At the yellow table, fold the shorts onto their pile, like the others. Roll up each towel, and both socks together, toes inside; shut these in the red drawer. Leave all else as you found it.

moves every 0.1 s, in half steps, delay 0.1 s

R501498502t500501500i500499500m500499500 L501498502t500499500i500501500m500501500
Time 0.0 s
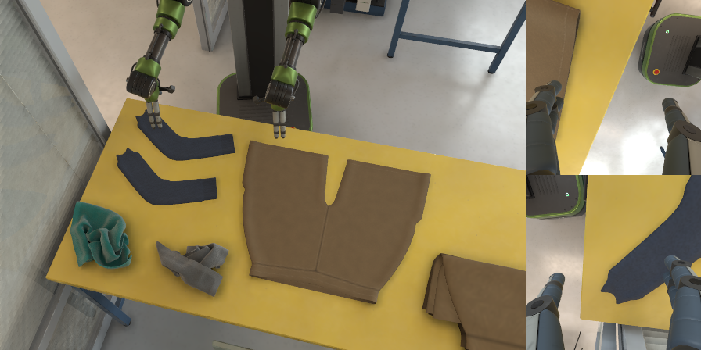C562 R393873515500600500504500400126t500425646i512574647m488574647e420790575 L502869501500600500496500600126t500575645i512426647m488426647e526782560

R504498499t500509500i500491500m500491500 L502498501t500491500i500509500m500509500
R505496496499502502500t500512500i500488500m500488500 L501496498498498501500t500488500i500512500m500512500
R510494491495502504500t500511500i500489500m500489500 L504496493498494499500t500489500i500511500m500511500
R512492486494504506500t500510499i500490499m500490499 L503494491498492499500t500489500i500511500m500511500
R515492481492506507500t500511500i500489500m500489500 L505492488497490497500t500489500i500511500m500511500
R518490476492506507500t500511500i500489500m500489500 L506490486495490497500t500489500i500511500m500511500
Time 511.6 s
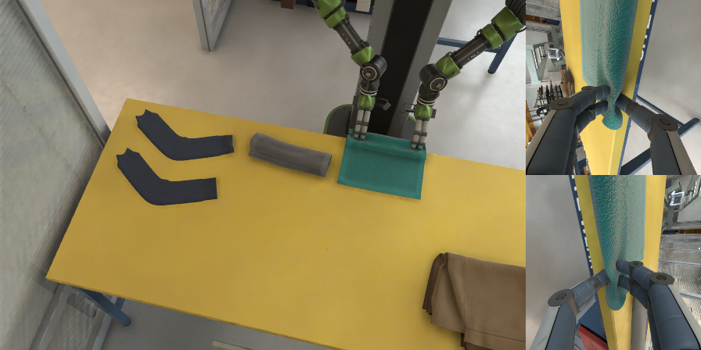C562 R573881489481551416488414450004t500489645i512511648m488510648e534783573 L622881478481552417512585551006t500511645i512488647m488488647e691781541

R497476492531500493500 L498476489531500493500
R497474488535500492500 L496474486535500492500
R498476485535500492500t500515493 L495474484537500491500
R497476483537500491500 L494474483537502491500
R496478482537500491500 L494478480537502491500
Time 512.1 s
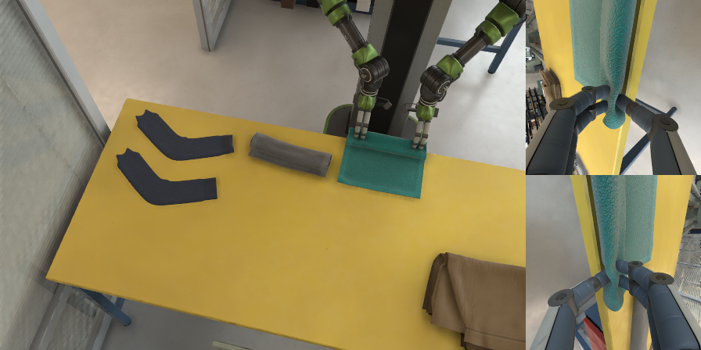C562 R573877487483569430485428433003t500489645i512510648m488510647e539782577 L621877476484569430516572568005t500511645i512488647m488489647e687781548

R495478477537500491500 L495478477537500491500
R494480475537500491500 L494480475537500491500
R494482471537500491500 L493482474537500491500
R494486471537500491500 L494486471537500491500
R493490469537500491500 L493490469536500489500
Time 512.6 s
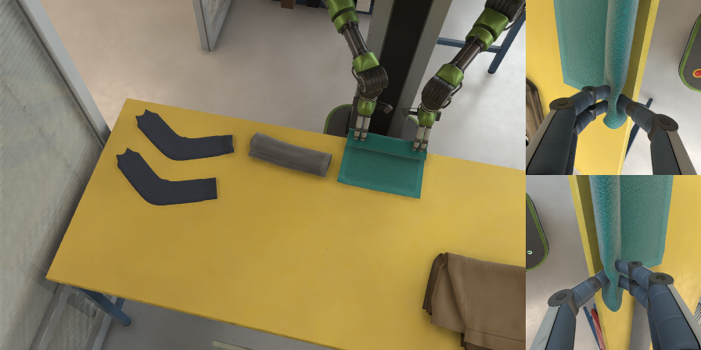C562 R572873483488586451481449416003t500489645i512509648m488509647e547785571 L620873472488586451520550584005t500511645i512489647m488489647e676784545

R493492469537502491500 L493494469536500489500
R491496470537502491500 L493496469537500491500
R491498470537500491500 L493498469539500490500
R491498468539500490500 L493498469539500490500t500483492
R493498469537500491500 L493498469539500490500
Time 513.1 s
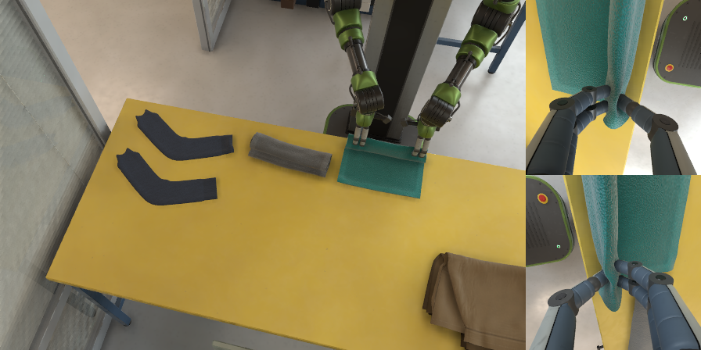C562 R571872477494597475478474406003t500489645i512509647m488509647e554787555 L619872466494597476522525594005t500511645i512489646m488489646e663787531

R493498469535500492500 L493498469534500490500
R492500472531500493500 L494500471531500493500m500514495
R493502474529500494500 L493502474528500492500
R494508475525500494500 L494508475525500494500
R494510475523500495500 L494510475522500493500
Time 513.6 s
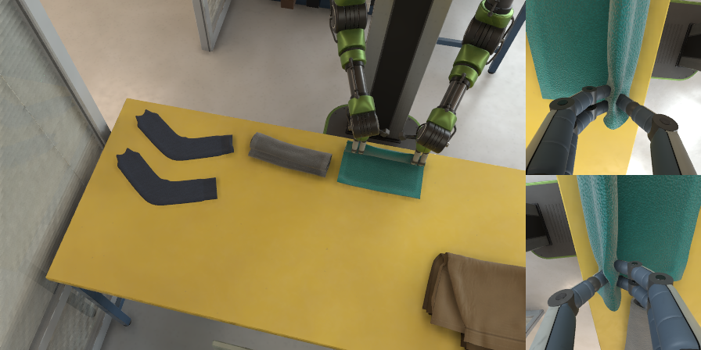C562 R569873471500600502477502403003t500489645i512509647m488508647e556784530 L617873459500600502523498597005t500511645i512489646m488489647e651784509

R493514478518500496500 L495514477518500496500
R494514480517500497500 L496514482516500495500
R496512486512500497500 L496512486512500497500
R496508490 L499508491508500497500
L500504496
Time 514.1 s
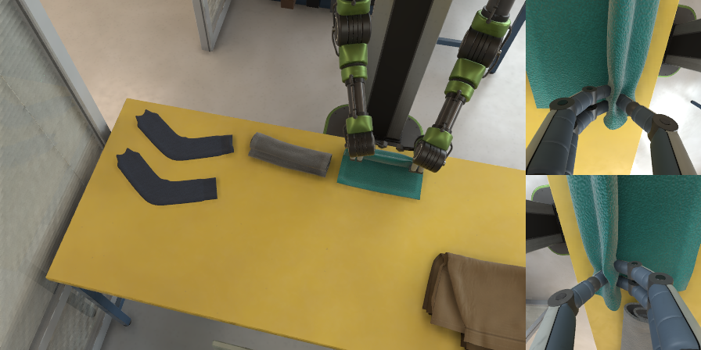C562 R568875466503599514478514404003t500488645i512509647m488508647e557779517 L616875455503599514523486596005t500511645i512489646m488490647e645780498

R498500501502500499500
hold
hold
R501500502
hold
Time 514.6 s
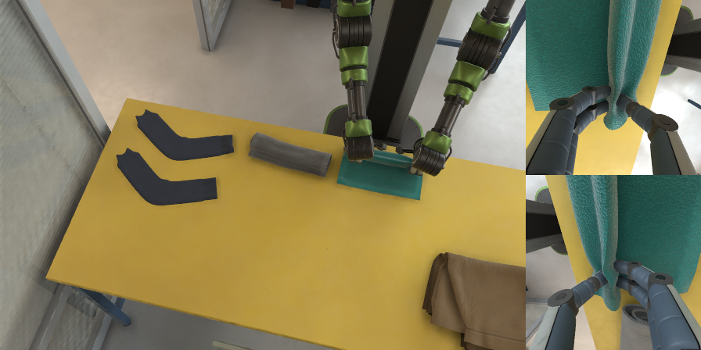C562 R568876466504599515478516404003t500488645i512509647m488508647e557778514 L616876455503599515523484596005t500511645i512489646m488490647e644779495

hold
Rt500514493i500488494m500489495 Lt500486493i500511495m500511495
Rt500503497i500499497m500500498 L501498502t500497497i500501498m500501498
Rt500490500i500512499m500512500 Lt500510500i500490500m500490500
Rt500486501i500516500m500516500 Lt500514500i500486500m500486500
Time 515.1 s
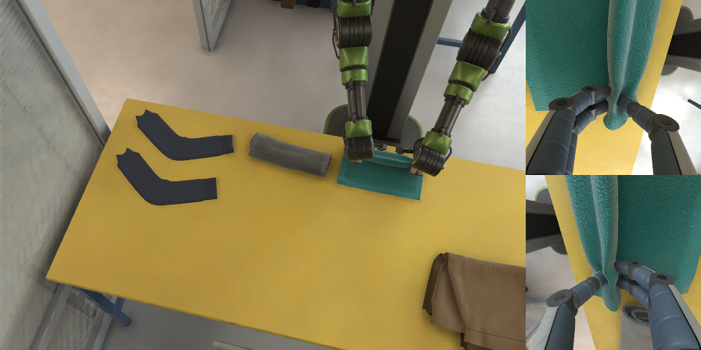C562 R568876466504599515478516404006t500487644i512510647m488510646e557778514 L616876454503599515523484596007t500512645i512488646m488488646e644779495

R500498500t500485501i500515500m500516500 Lt500515501i500487501m500486500
R500498500t500491500i500509500m500509500 Li500493500m500492500
Rt500497500i500503500m500503500 Lt500503500m500497500
Rt500501500
Rt500504499i500497499m500497499 Li500501500m500501500
R501498502498500501500t500510497i500492498m500493498 Lt500494499i500504499m500504499
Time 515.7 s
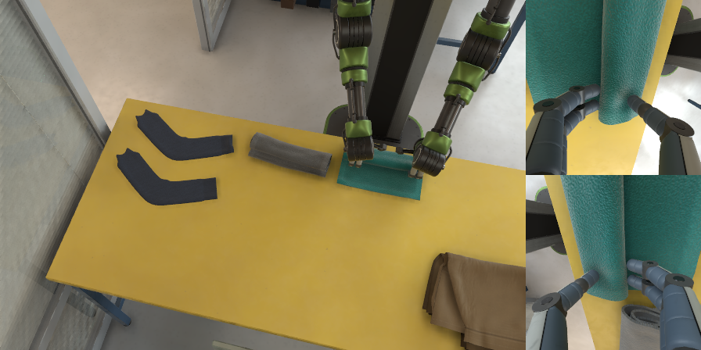C562 R568876466504599515478516404036t500473645i512526646m488526646e557778513 L616876454503599516523484596036t500527645i512475646m488474646e644779495

R500496500t500514495i500489497m500489497 L500496500t500490497i500508498m500508498
Rt500510497i500492498m500492498 Lt500489497i500509498m500509498
R499496498498500501500t500503500i500497500m500497500 L499494498498498501500t500494498i500505499m500505499
Rt500498502i500500501m500500501 L499496498t500499500i500502500m500502500
R499496498497500502500t500496503i500501502m500501502 L499496498496498500500t500502502i500500501m500500501
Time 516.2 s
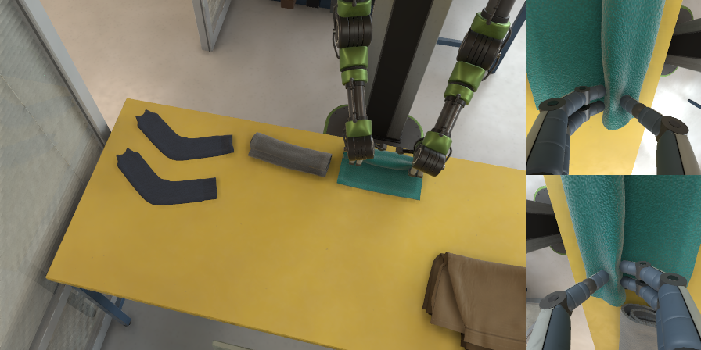C562 R568876465503599515478515404013t500486642i512516644m488516644e557778514 L616876454503599515523484596017t500517643i512483644m488482645e644779495

R501496497i500501501m500501501 L501498497t500503502i500499501m500499501
R501498497496500500500m500501501 L501498497496500500500
R500498496496500500500 L500498496i500499501
R500498496494500501500t500499501 L499498494496500500500
R499498494494500501500i500501501 L497498492494500501500t500501501
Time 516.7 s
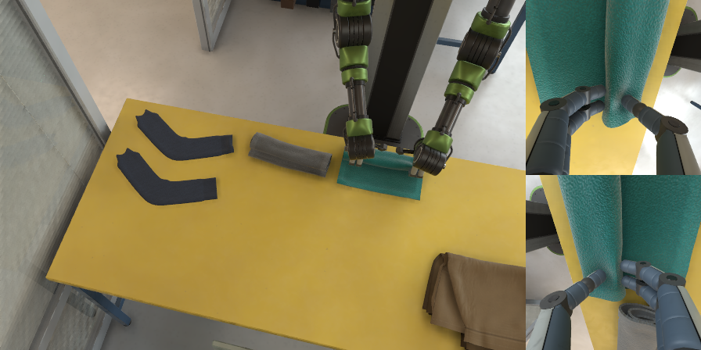C562 R568875464503599512477512403019t500482645i512517646m488518646e557779515 L616875453503599513522487597021t500519644i512482646m488482646e645779496

R497498492494500501500 L497498492492500503500m500499501
R497498492492500503500 L497498492492500503500
R497498492492500503500t500493500i500507500m500507501 L497498492492500503500
R499500494492500503500 L499498494492500503500
R500498496494500501500 L498498497494500501500m500501500
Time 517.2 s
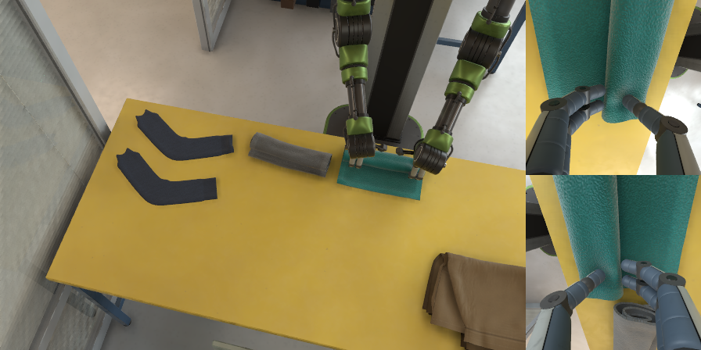C562 R567875462501600508477508403023t500479645i512519647m488519646e557779517 L615875451502600508522492597023t500521645i512481646m488481647e645780497

R499498498494500501500 L500498500496500500500
R501496502 L500496500496500500500
R500496504 L501496502
R500492504 L500494504
R500492504498500501500 L500492504498500501500
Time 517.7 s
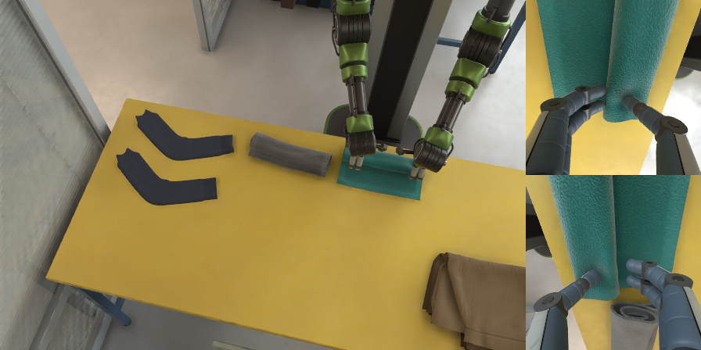C562 R567875461500600504477504403034t500474645i512525646m488525647e557780519 L615875450501600505522495597022t500521645i512481646m488481647e646781499

R500490504 L501490506
R500488504497500499500 L501488506498500501500
R501488506497500499500 L501488506497500499500t500506500i500494500m500494500
R501488506 L501488506496500500500
R503488508497500502500 L503488508
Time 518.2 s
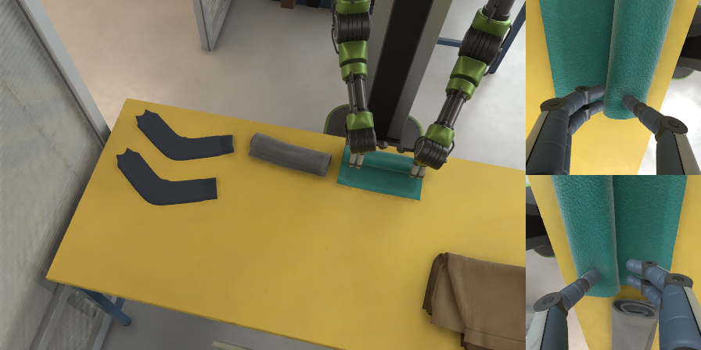C562 R567873462500600503477503403034t500474645i512525646m488525647e557781522 L615873451501600503522497597027t500523645i512479646m488479647e648782502

R503486508496500500500 L504486510496500500500
R503486512494500501500 L503484512494500501500
R503484517492500503500 L504484514492500503500m500499500
R506482520489500502500 L506484520489500502500
R506482525488500503500 L506482525488500503500
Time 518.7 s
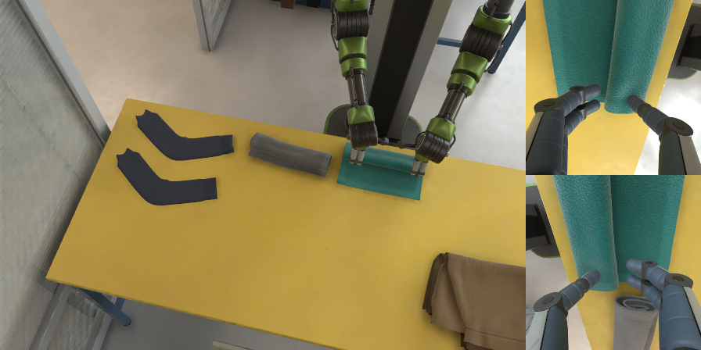C562 R568870464499600499477499403034t500474645i512525646m488525647e556784529 L616870453500600499522501597034t500526645i512475646m488475647e651784509

R507480526486500504500 L506480529486500504500
R506480529486500504500 L507478531486500504500
R506480529486500504500 L505480527486500504500
R505484523488500503500 L505484523489500502500
R503488517 L505488516492500503500
